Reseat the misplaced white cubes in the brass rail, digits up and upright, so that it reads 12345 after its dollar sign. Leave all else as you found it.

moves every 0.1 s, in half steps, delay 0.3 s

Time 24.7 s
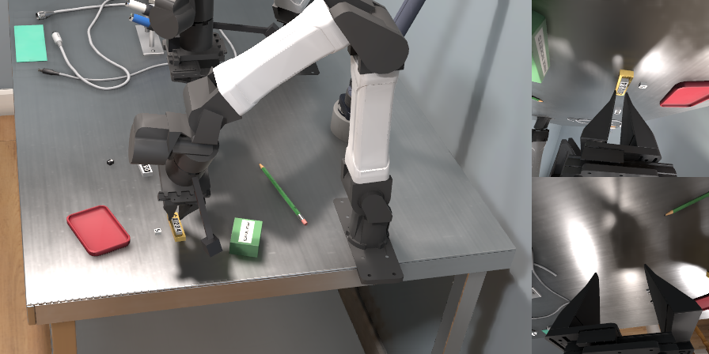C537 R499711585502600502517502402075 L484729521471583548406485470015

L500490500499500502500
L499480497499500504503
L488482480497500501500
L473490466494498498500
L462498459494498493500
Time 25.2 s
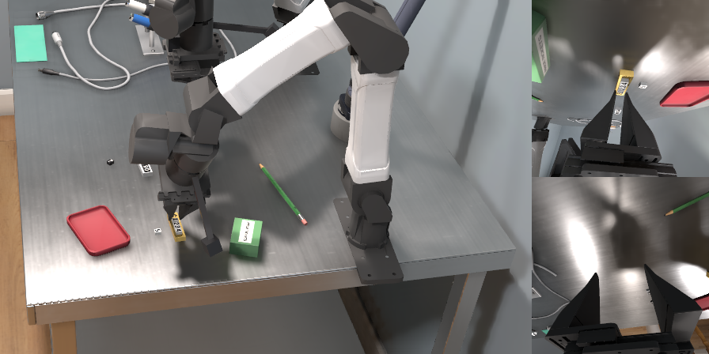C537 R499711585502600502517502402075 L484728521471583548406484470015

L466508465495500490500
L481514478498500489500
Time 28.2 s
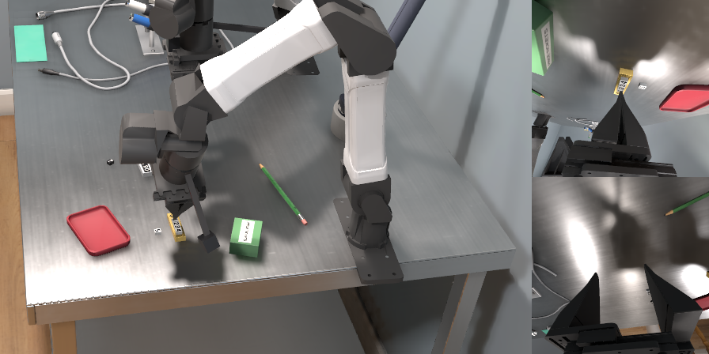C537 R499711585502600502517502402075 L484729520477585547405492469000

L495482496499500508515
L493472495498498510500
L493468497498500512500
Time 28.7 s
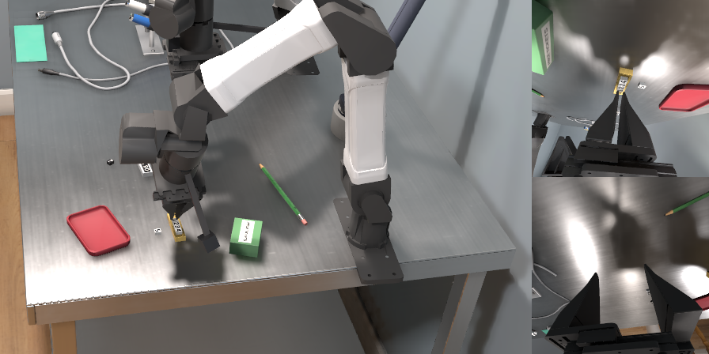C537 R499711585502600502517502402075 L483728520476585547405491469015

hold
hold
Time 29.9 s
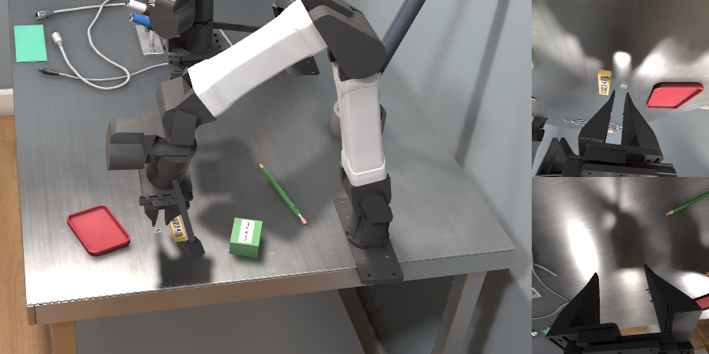C537 R499711585502600502517502402075 L478728515475585546405488470018

hold
hold
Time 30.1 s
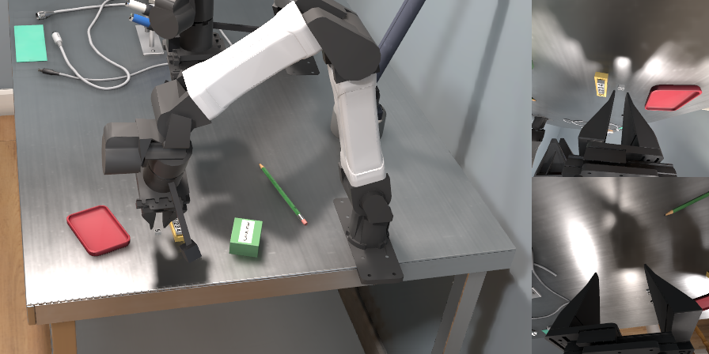C537 R499711585502600502517502402075 L478729514476586546405490471018

L502510505500502496500
L505516510500504494500
L505518508500504494500
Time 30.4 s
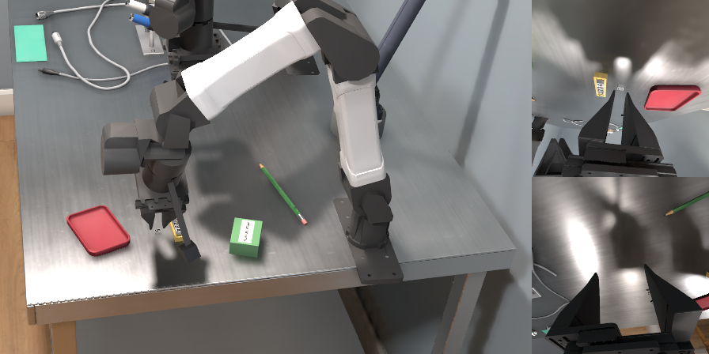C537 R499711585502600502517502402075 L477729514476586546405490471018

L504514506
L503510503501502496500
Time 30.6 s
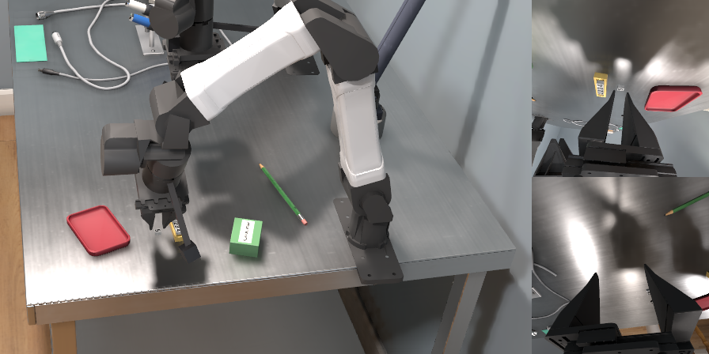C537 R499711585502600502517502402075 L478730515477586546405490471018

hold
hold
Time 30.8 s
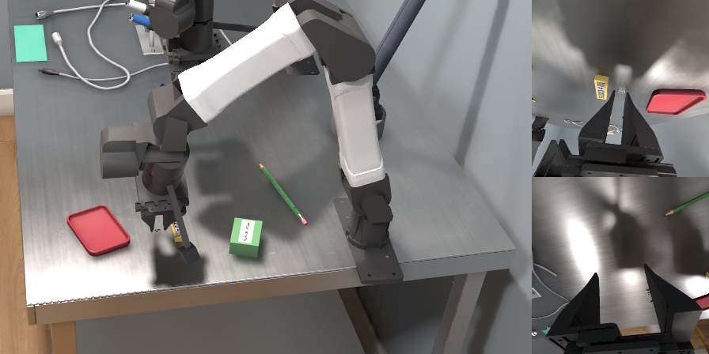C537 R499711585502600502517502402075 L478731516479586546404492472018

hold
hold
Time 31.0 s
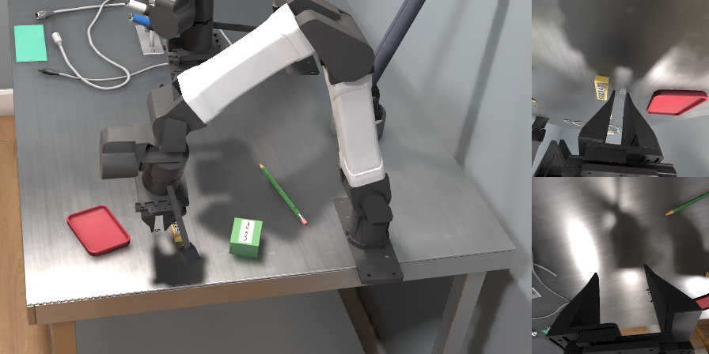C537 R499711585502600502517502402075 L478731516479586547404492472018

L500500496504498501500
L496496488507494503500
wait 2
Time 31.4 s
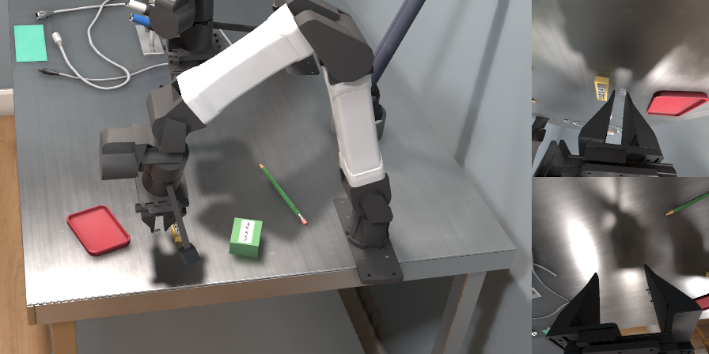C537 R499711585502600502517502402075 L478732515479586547404492471018

L496498499503500503500
hold
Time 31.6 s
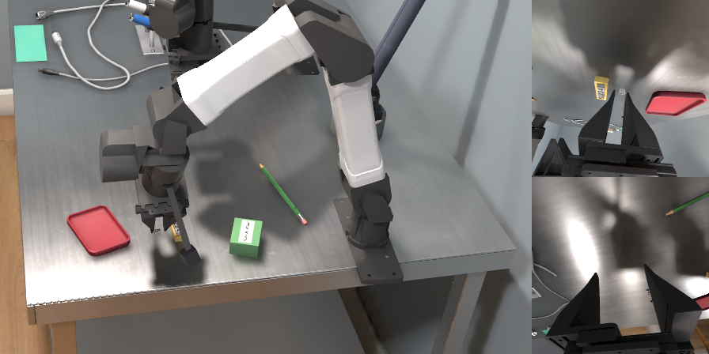C537 R499711585502600502517502402075 L478731514478585548405492469018

hold
hold
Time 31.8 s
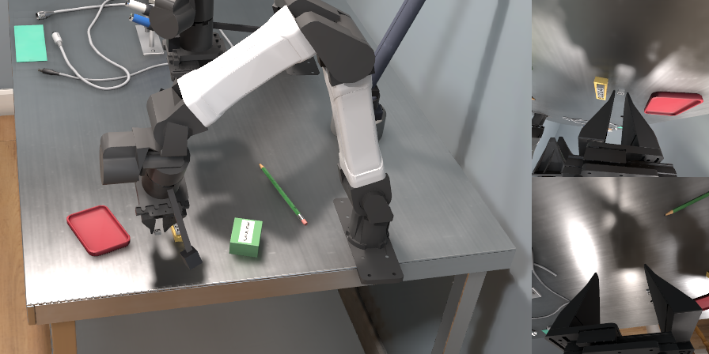C537 R499711585502600502517502402075 L478731514477585548405492469018

L497500507501502503500
L498500512499506502500
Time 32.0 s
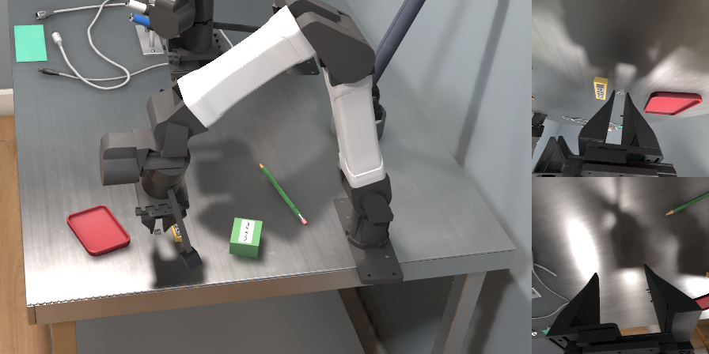C537 R499711585502600502517502402075 L478731514477584549405492469018

L498500510
hold
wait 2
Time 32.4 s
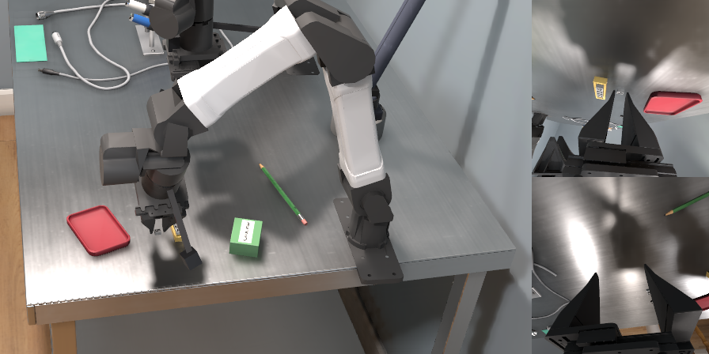C537 R499711585502600502517502402075 L478731515477584549405492469018

hold
L499500502500502500482
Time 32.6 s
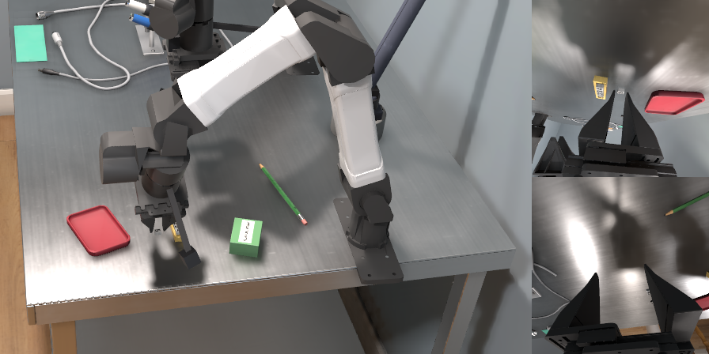C537 R499711585502600502517502402075 L478731515478584549405492470018

L502500501500500500500
hold
hold
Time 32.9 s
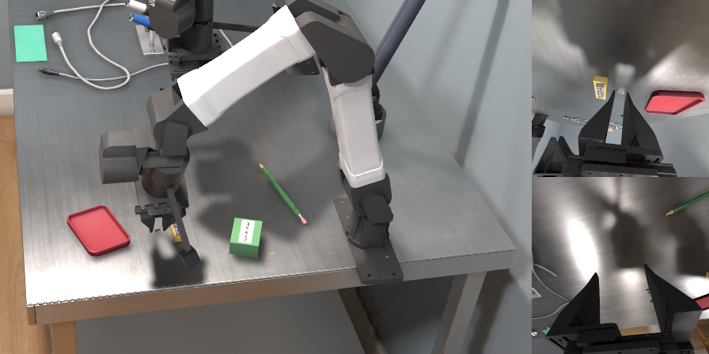C537 R499711585502600502517502402075 L478731515478584549405492470018

hold
hold
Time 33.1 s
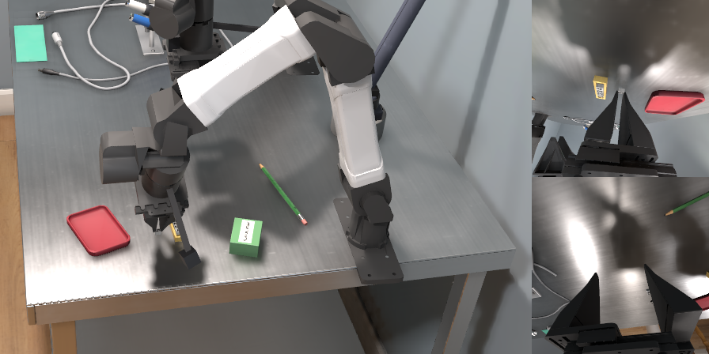C537 R499711585502600502517502402075 L478731515478584549405492470009

L503480499499500504500
L503460497496500509500
L502456494495500513500
L502466488492500514500
L517484483490498509500
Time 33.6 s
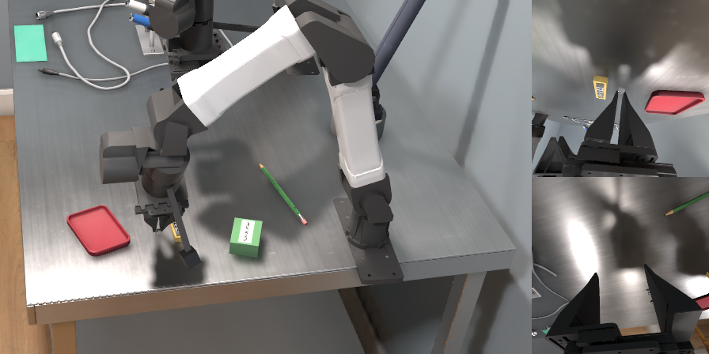C537 R499711585502600502517502402075 L478730515477584549405492470009

L531494480486498508500
L536500480485498505500
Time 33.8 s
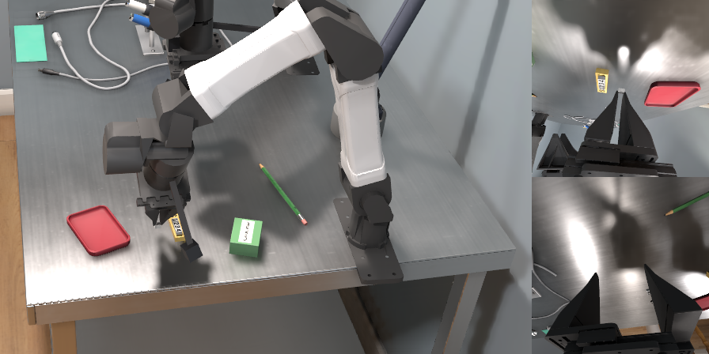C537 R499711585502600502517502402075 L478726515474584548405488470009

L533504483485500505500
L522506487489500502500
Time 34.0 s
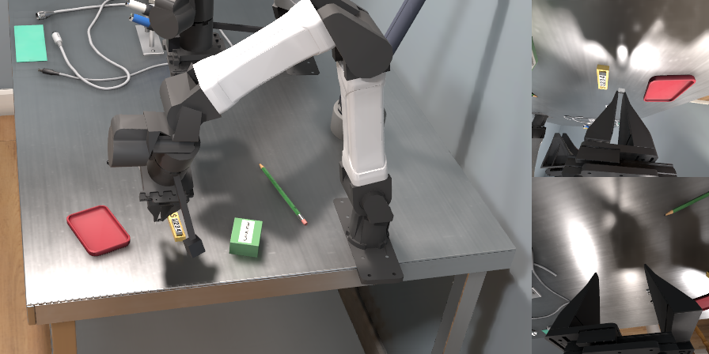C537 R499711585502600502517502402075 L479724514472584546406485470009

L516508491
L507504492495500502500
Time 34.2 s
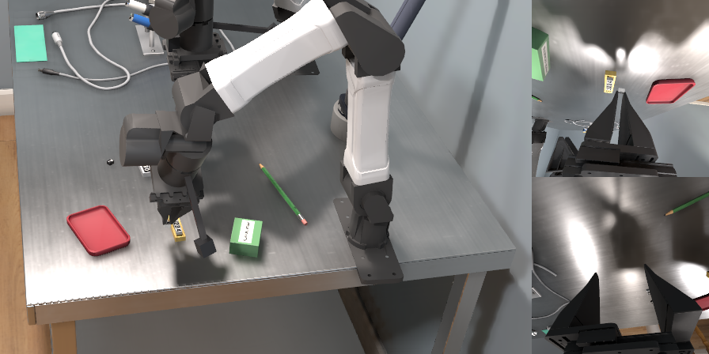C537 R499711585502600502517502402075 L482725512471586542406483470009

hold
hold
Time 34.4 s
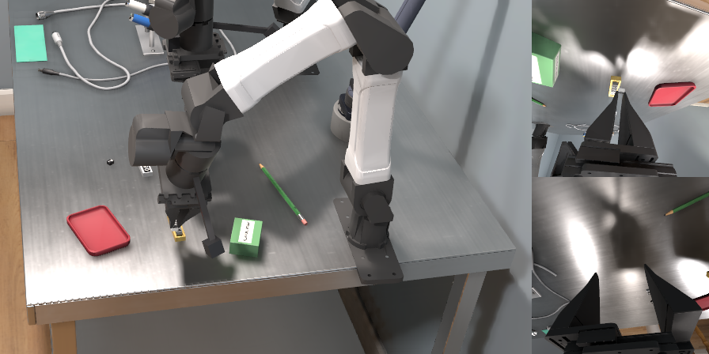C537 R499711585502600502517502402075 L485725511471587539406482470009

L500498496
hold
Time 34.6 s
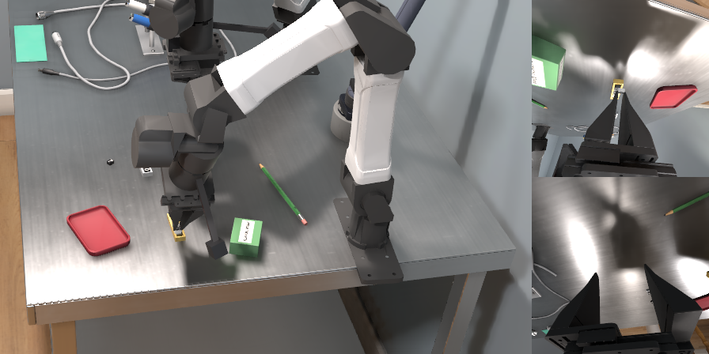C537 R499711585502600502517502402075 L486726511471588539406482470009

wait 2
L499504504498502499500
L498508510501504498500
L499510508
L498512506501502496500
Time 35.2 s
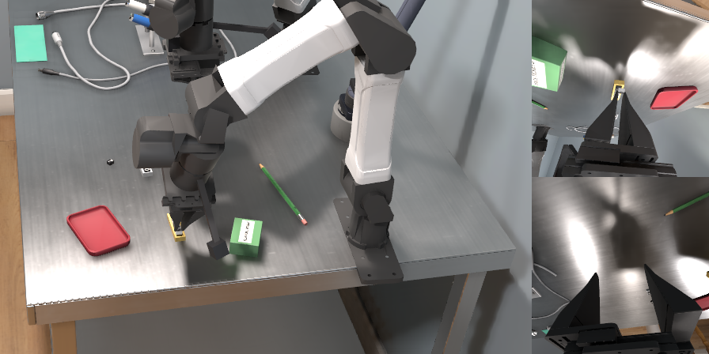C537 R499711585502600502517502402075 L486726511471588538406482471009

L500512504
L500512504500502496500
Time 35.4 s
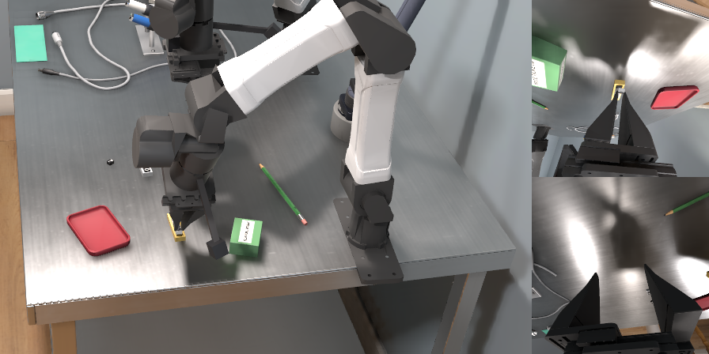C537 R499711585502600502517502402075 L486727512472588539406482471009

L500508506501504498500
L499508508501504498500
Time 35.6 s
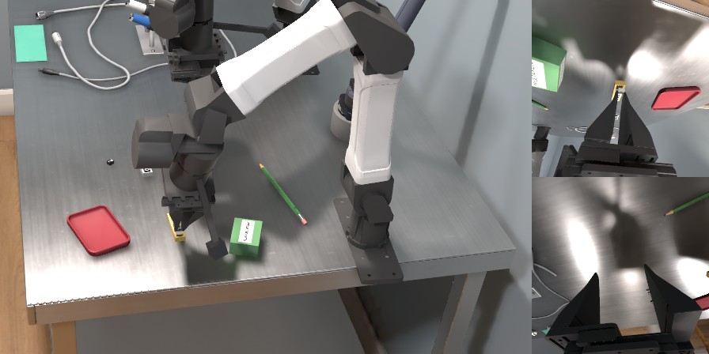C537 R499711585502600502517502402075 L486728512473588539406484471009

L500508506501504498500
L500508504501502496500
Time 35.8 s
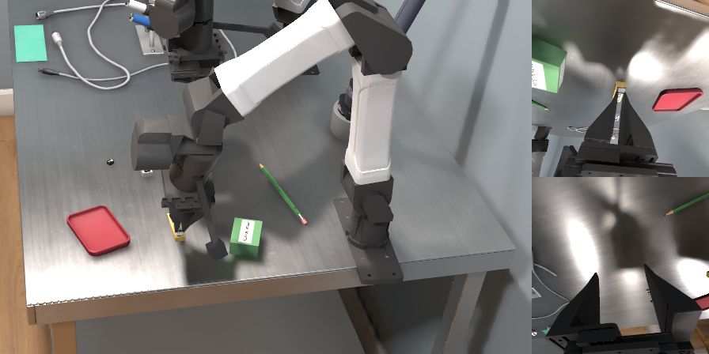C537 R499711585502600502517502402075 L486728513474588539405484472009

L500504500501500498500
L500498500
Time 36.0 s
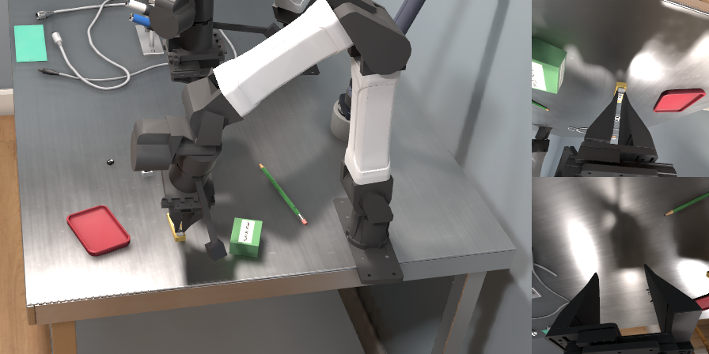C537 R499711585502600502517502402075 L486729513474588539405485473009

hold
hold
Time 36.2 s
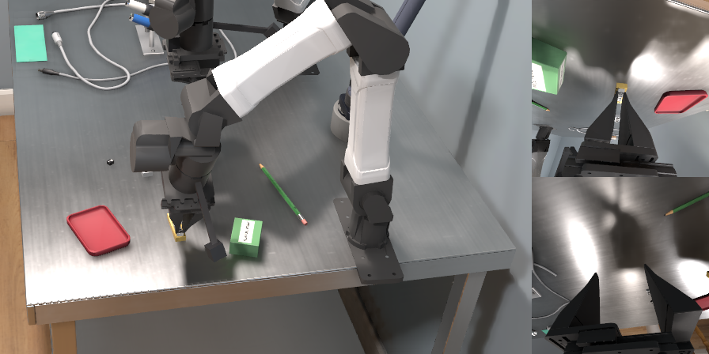C537 R499711585502600502517502402075 L487729513475588540405485472009

L500498500500500500510
L501500498500500500506
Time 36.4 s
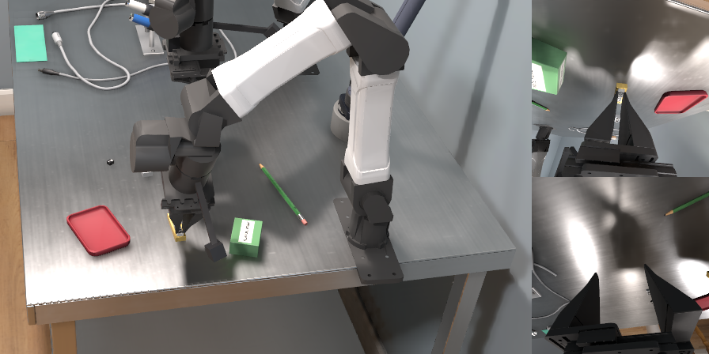C537 R499711585502600502517502402075 L487729513475588540405485472009

hold
hold
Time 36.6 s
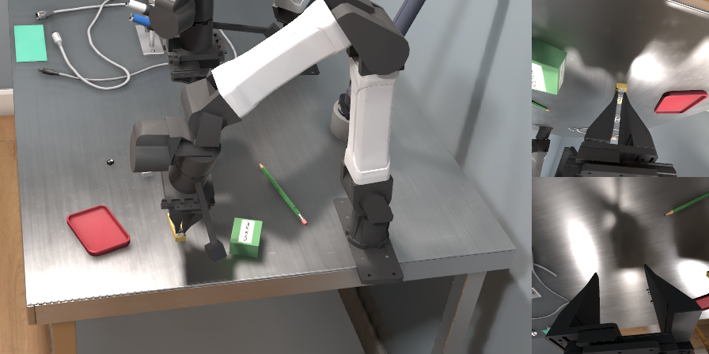C537 R499711585502600502517502402075 L487729513475588540405485472011

hold
hold
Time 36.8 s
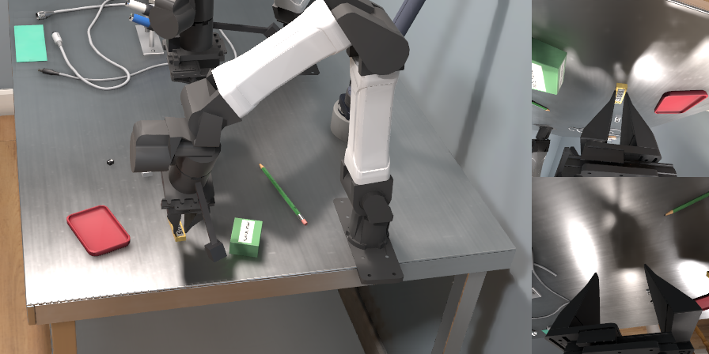C537 R499711585502600502517502402075 L487729513475588539405485472015

L500490500499500502500
L502478501499500504500
L502468507495498502500
L500458517491496501540
L499448530486494497540
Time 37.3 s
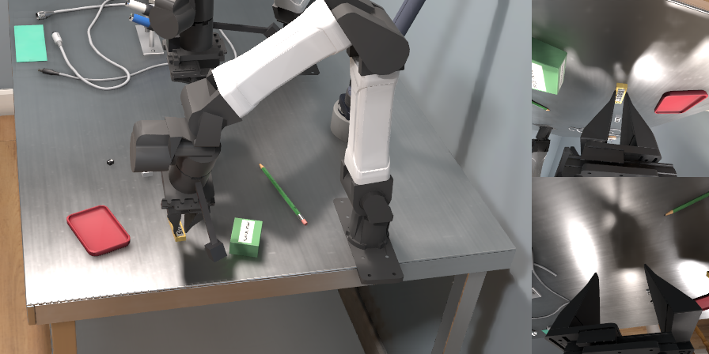C537 R499711585502600502517502402075 L487729513475588540405485472015

L502440539484494492540
L508440546482494486536
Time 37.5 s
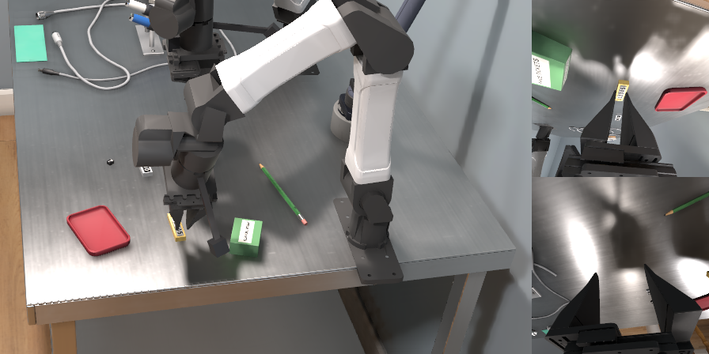C537 R499711585502600502517502402075 L487727514475589538405485472015

L513442548481494484500
L513448544482496485500
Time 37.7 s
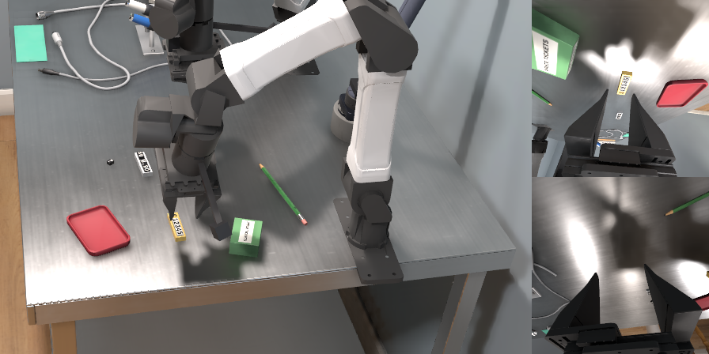C537 R499711585502600502517502402075 L487722517476591534405486471050

L510456534485496490500
L505476519
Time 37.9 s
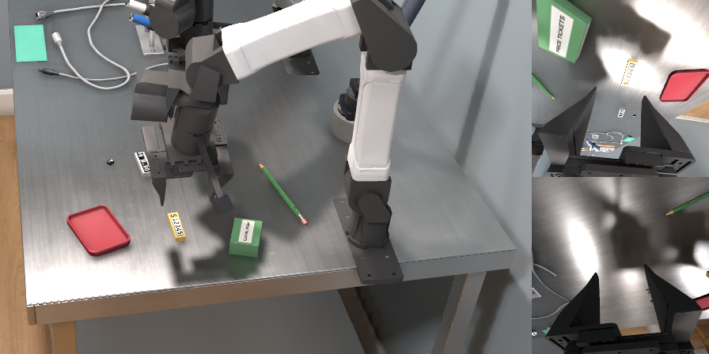C537 R499711585502600502517502402075 L488718521480594529405489470075

L503490510495498496500
hold
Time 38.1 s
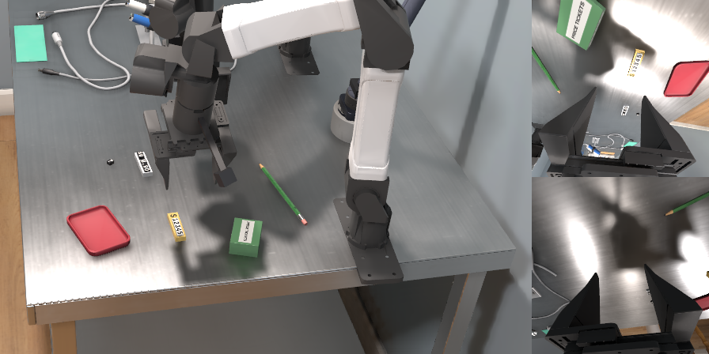C537 R499711585502600502517502402075 L489713526484596523405492469075

hold
hold
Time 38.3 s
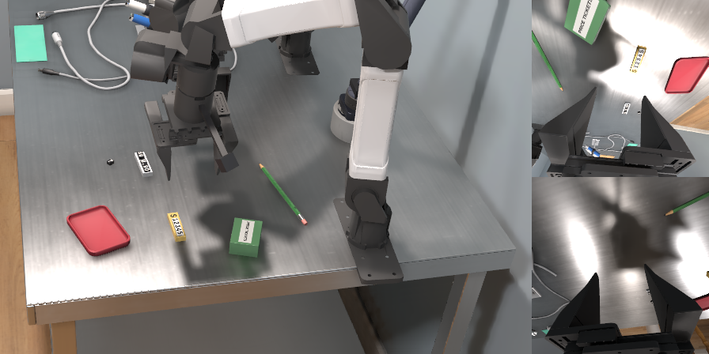C537 R499711585502600502517502402075 L490711527485597521405492469075

hold
hold
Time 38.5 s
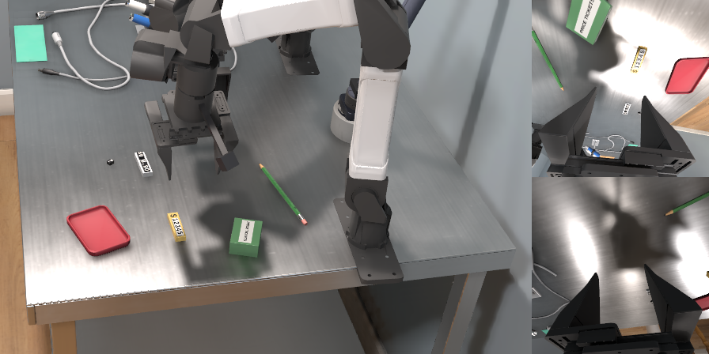C537 R499711585502600502517502402075 L490711527486597521405493469075

hold
hold
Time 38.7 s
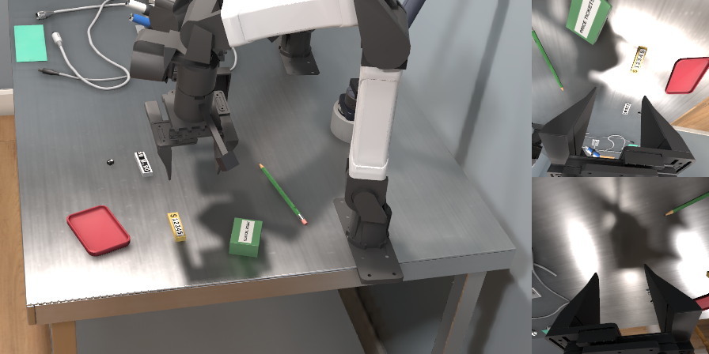C537 R499711585502600502517502402075 L490711527486597521405493469075

hold
hold
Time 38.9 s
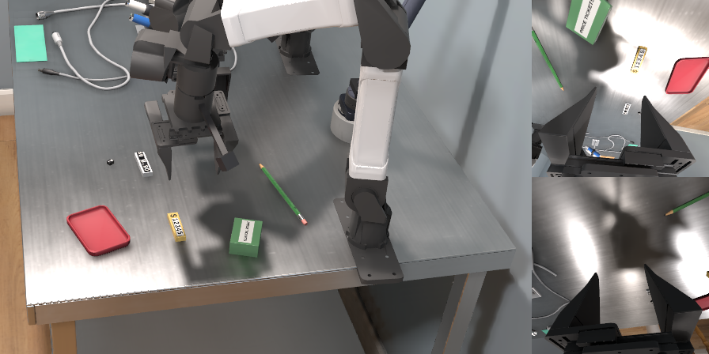C537 R499711585502600502517502402075 L490711527486597521405493469075

hold
hold
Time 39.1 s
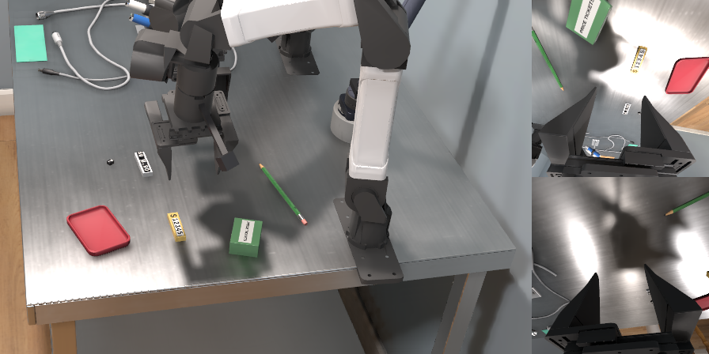C537 R499711585502600502517502402075 L490711527486597521405493469075

done
